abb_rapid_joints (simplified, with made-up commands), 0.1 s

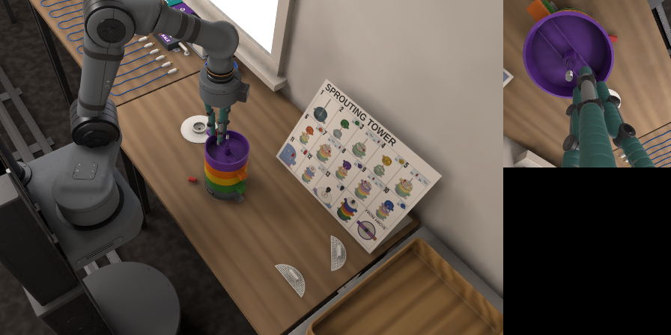R joints -53 74 10 109 -22 72 43, 434 8 209, -2 -2 -100, -99 -12 2, 19. Torso joints 713. Base. Camera -21 -618 1092, 41 44 -80, 79 -61 8
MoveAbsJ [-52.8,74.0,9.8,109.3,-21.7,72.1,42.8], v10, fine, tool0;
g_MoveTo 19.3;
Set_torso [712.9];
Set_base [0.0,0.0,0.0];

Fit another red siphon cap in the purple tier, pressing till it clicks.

MoveAbsJ [-52.9,74.1,10.1,109.4,-20.9,71.2,42.9], v40, fine, tool0;
g_MoveTo 16.6;
